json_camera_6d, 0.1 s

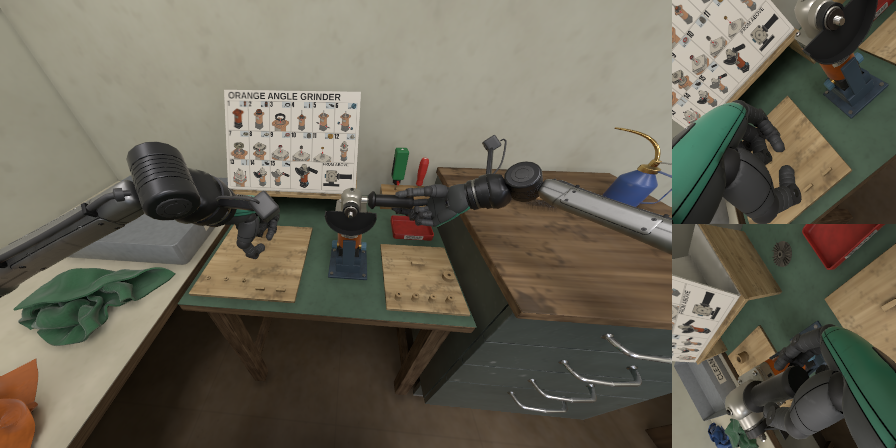R 146 -54 519, -100 -2 9, 8 34 94, 37, tips 16 21 124, 24 73 125, 6 73 125, -10 40 66, -22 39 60. L -136 42 436, 0 76 65, -27 62 -74, 7, tips 18 -31 106, 18 -63 108, 6 -44 74, -10 -40 66, -21 -39 59. Base. Head 0 31. Camera 515, 0 -77 -64
{"right": {"position": [0.146, -0.054, 0.519], "rotation": [0.049, -0.939, 0.341, 0.080, 0.344, 0.936], "gripper": 0.037, "thumb": [0.016, 0.021, 0.124], "index": [0.024, 0.073, 0.125], "middle": [0.006, 0.073, 0.125], "ring": [-0.010, 0.040, 0.066], "little": [-0.022, 0.039, 0.060]}, "left": {"position": [-0.136, 0.042, 0.436], "rotation": [0.964, 0.172, -0.204, -0.267, 0.622, -0.736], "gripper": 0.007, "thumb": [0.018, -0.031, 0.106], "index": [0.018, -0.063, 0.108], "middle": [0.006, -0.044, 0.074], "ring": [-0.010, -0.040, 0.066], "little": [-0.021, -0.039, 0.059]}, "base": [0.000, 0.000, 0.000], "head": [0.000, 0.549]}

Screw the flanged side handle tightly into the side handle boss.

{"right": {"position": [0.146, -0.054, 0.518], "rotation": [0.013, -0.997, -0.080, 0.094, -0.078, 0.993], "gripper": 0.037, "thumb": [0.015, 0.021, 0.124], "index": [0.024, 0.073, 0.125], "middle": [0.006, 0.073, 0.125], "ring": [-0.010, 0.040, 0.066], "little": [-0.022, 0.039, 0.060]}, "left": {"position": [-0.136, 0.042, 0.436], "rotation": [0.964, 0.173, -0.204, -0.267, 0.622, -0.736], "gripper": 0.008, "thumb": [0.018, -0.031, 0.106], "index": [0.018, -0.063, 0.108], "middle": [0.006, -0.044, 0.074], "ring": [-0.010, -0.040, 0.066], "little": [-0.021, -0.039, 0.059]}, "base": [0.000, 0.000, 0.000], "head": [0.001, 0.549]}
